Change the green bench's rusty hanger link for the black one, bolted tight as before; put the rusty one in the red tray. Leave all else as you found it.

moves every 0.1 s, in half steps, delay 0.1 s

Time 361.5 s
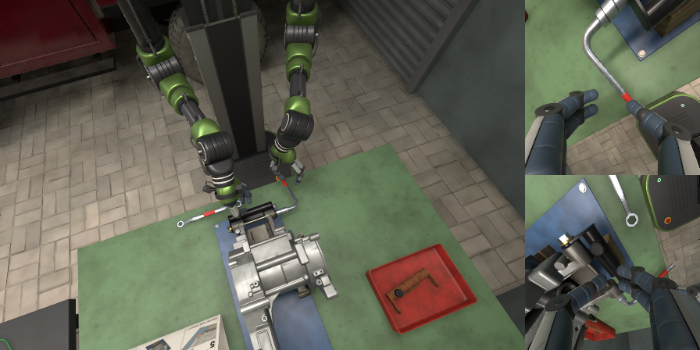C564 R476692317527596494512503599014t500484645i512515647m488515647e417639412 L513705347521592467409531528039t500529645i512472647m488472647e525639446

L496506501507428537500
L496506501507434536500
L498506501507444529500
L498504501505456524500
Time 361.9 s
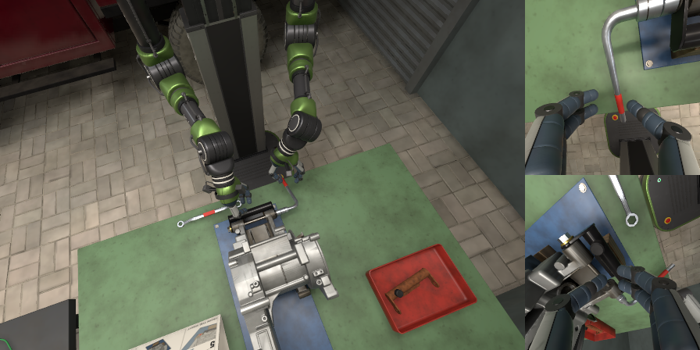C564 R476692318527596494512503599014t500484645i512515647m488515647e417639412 L513706347512597479401509487039t500529645i512472647m488472647e525639446

L498502501504474513500
hold
hold
hold
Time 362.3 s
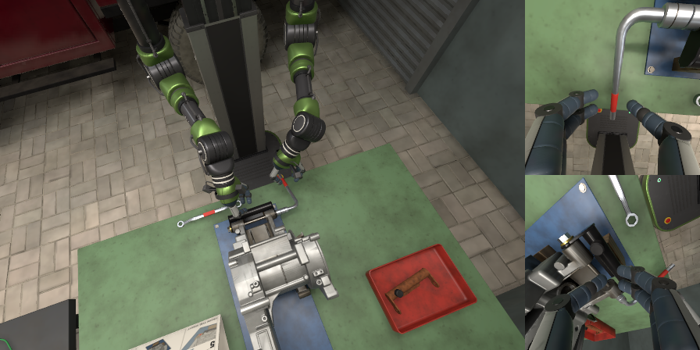C564 R476692318527596494512503599014t500484645i512515647m488515647e417639412 L512707347505599484405500468039t500529645i512472647m488472647e524639447

hold
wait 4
R500506500t500502501i500496500m500496500 L500510500
R502514499t500504501i500495500m500495500 L501524497
R506524498t500504500i500494500m500494500 L502540493
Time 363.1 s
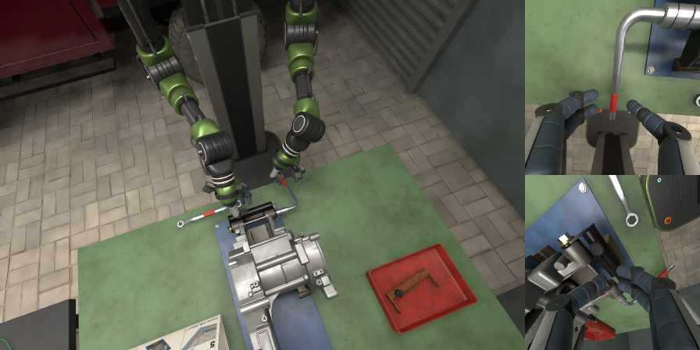C564 R476692317527596494512503599012t500485646i512513647m488513647e417639412 L512708347506598484405500468039t500529645i512472647m488472647e524639447

R508530500t500506500i500494500m500494500 L502550493498498501500
R510532499t500506500i500494500m500494500 L502552493
R508530500t500505500i500495500m500495500 L500546494
R506522500t500503499i500497499m500497499 L500536494500500500500
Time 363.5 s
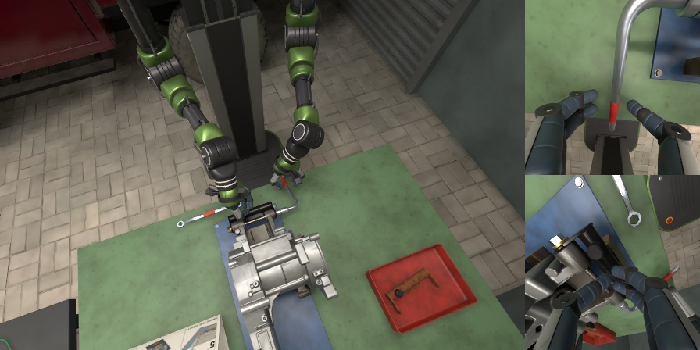C564 R477697317527596494512503599000t500491646i512507647m488506647e418639411 L513716345505598483405500468039t500529645i512472647m488472647e524639444

R504516501t500512495i500490496m500490496 L501528496
Rt500521488i500483491m500483491
R501504502t500526483i500479488m500479488
Rt500517489i500485492m500485492
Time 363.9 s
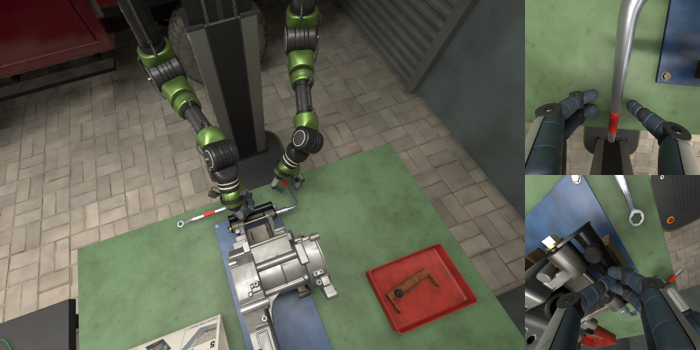C564 R478700317527596494512503599000t500498643i512502645m488502645e419639410 L513721344505598484405500468039t500529645i512472647m488472647e525639441

Rt500511494i500490495m500490495 Lt500496500i500504500m500504500
Rt500503498i500496498m500496498 Lt500495500i500505500m500505500
Rt500498501i500501500m500501500 Li500505500m500505500
Rt500497501i500502501m500502501 Lt500499500i500501500m500501500
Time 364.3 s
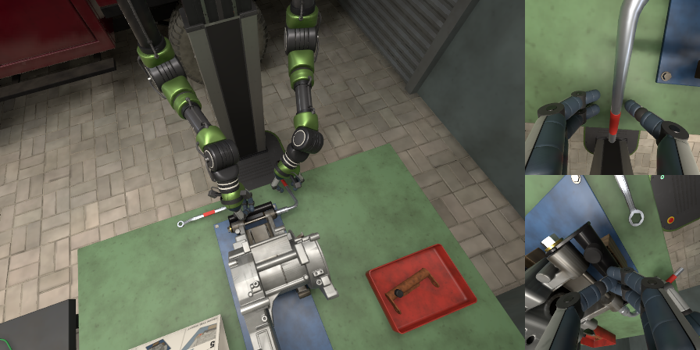C564 R478700317527596494512503599000t500497643i512501645m488501645e419639410 L513721344505598483405500468032t500525645i512476647m488476647e525639441

Lt500493498i500506499m500506499
Rt500498501 Lt500498500i500502500m500502500
Rm500501500 Lt500493498i500506498m500506498
Rt500498500 Lt500502501i500499500m500499500
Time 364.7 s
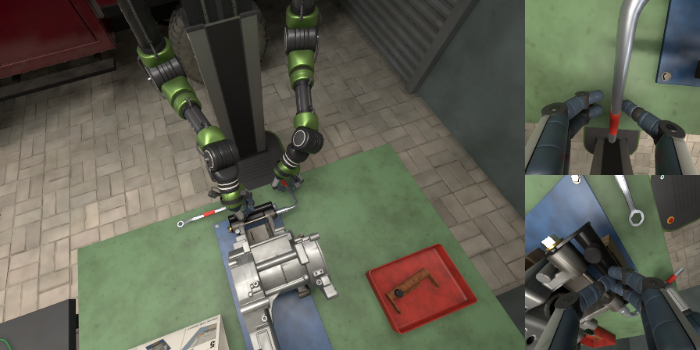C564 R478700317527596494512503599000t500496643i512503646m488503646e419639410 L513721344505598483405500468024t500521645i512479646m488480646e525639441

Lt500499501i500503501m500503501
Ri500501500 Lt500498501
Li500504501m500504501
Li500503499m500503499
Ri500501501 Lt500490497i500509497m500509497
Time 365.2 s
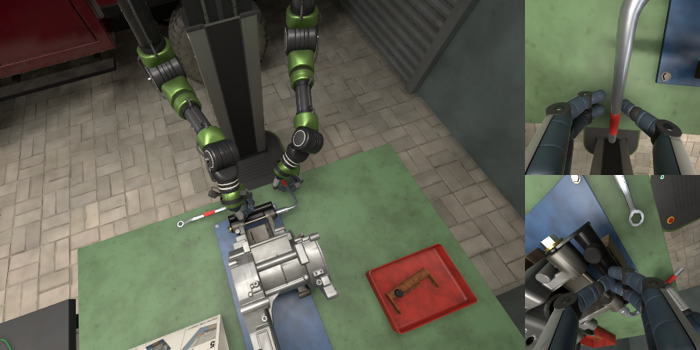C564 R478700317527596494512503599000t500495643i512503645m488503645e419639410 L513721344505598483405500468017t500518645i512483647m488483647e525639441

Lt500497499i500504499m500504499
Lt500492497i500507498m500507498
Lt500504502i500502502m500502502
hold
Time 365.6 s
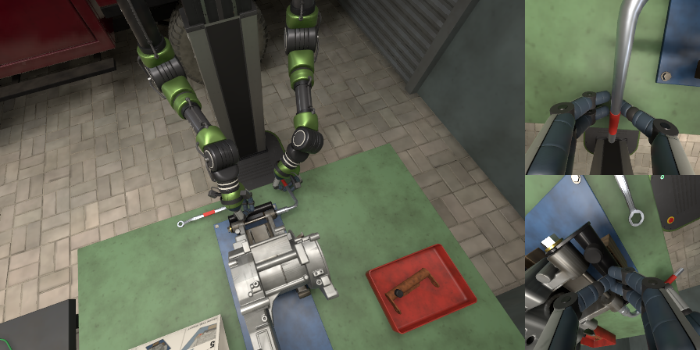C564 R478700317527596494512503599000t500495643i512503646m488503645e419639410 L513721344505598483405500468005t500512643i512490645m488490645e525639441

Li500502501m500502501
Li500505500m500505500
Li500506500m500506500
Lt500493498i500504498m500504498
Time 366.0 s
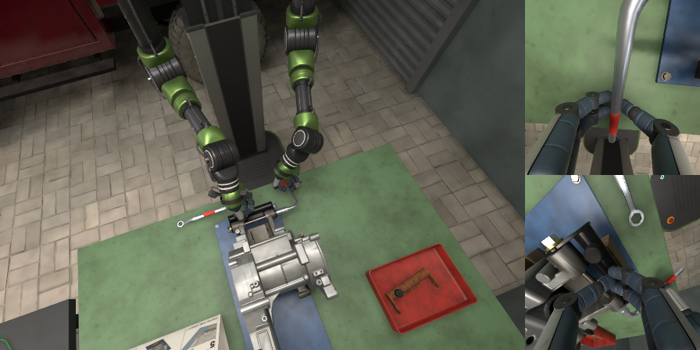C564 R478700317527596494512503599000t500495643i512503646m488503645e419639410 L513721344505598483405500468007t500516646i512493647m488493647e525639441

Lt500482492i500511494m500511494
Rm500502501 Lt500495500i500501500m500501500
Lt500499500i500500501m500502500
Lt500492496i500507497m500509496
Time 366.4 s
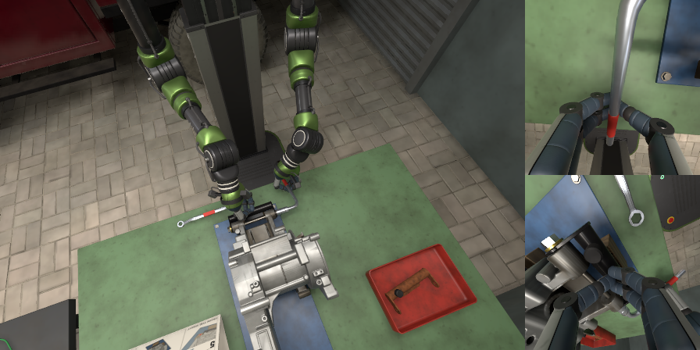C564 R478700317527596494512503599000t500495643i512503646m488503646e419639410 L513721344505598483405500468000t500509644i512498645m488497645e525639441

Lt500481488i500516491m500518490
Rm500501500 Lt500479487i500517490m500518489
Lt500480488i500516491
Lm500515491
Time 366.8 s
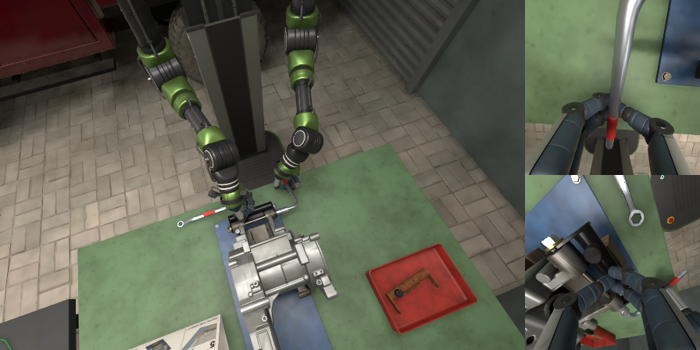C564 R478700317527596494512503599000t500495643i512503646m488504646e419639410 L513721344505598483405500468000t500505641i512502643m488501643e525639441

L498492507
L495480516503500501500
Rm500499500 L493468523507500502500
L491460526508500504500
L493456523509500503500
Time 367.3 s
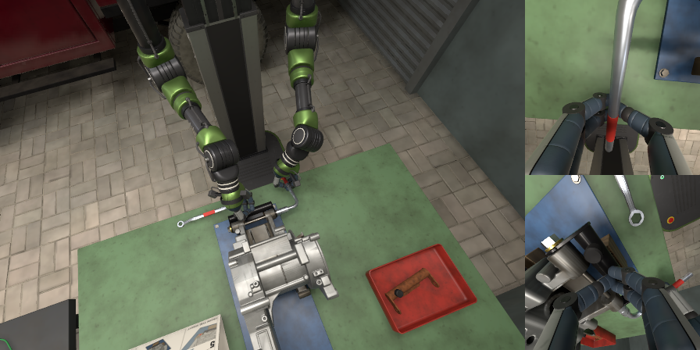C564 R478700317527596494512503599000t500495643i512503646m488504646e419639410 L512718346505599485405500468000t500505641i512502643m488502643e524639443

L494454521507500502500
L495452518509500501500t500484491i500513493m500513493
L495452518509500503500t500490495i500508496m500509496
L496450514512500505500t500495498i500504498m500504498
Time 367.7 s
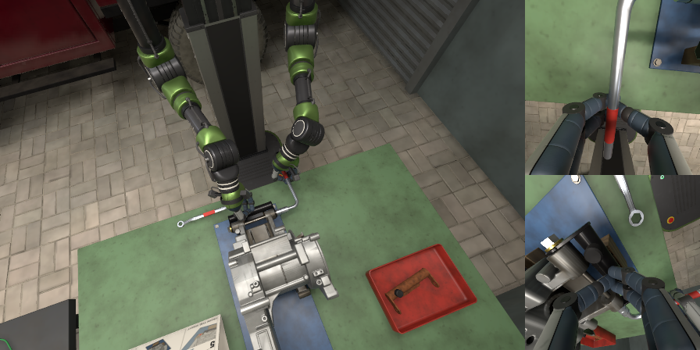C564 R478700317527596494512503599000t500495643i512503646m488503646e419639410 L511711349503599489405500468000t500505641i512502643m488502643e524639446

Rm500499500 L497448511514500506500t500495498i500504498m500504498
L498446507516500505500m500505498
L499444503516500505500t500491496i500507496m500507496
L500444500516500505500t500489494i500509495m500510495
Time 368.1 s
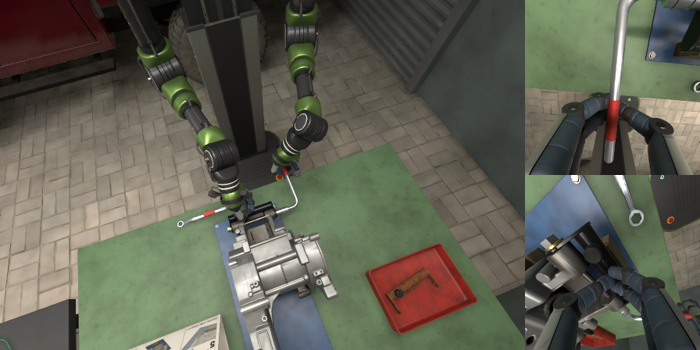C564 R478700317527596494512503599000t500494643i512503646m488503646e419639410 L510703351500600497405499468000t500506642i512500644m488501644e524639445

L501442496516500505500t500486493i500511494m500512494
L502444493516500505500t500484491i500513493m500513493
L503442489516500505500t500482489i500515491m500515491
Rm500499499 L504444486516500505500t500482489i500516491m500516491
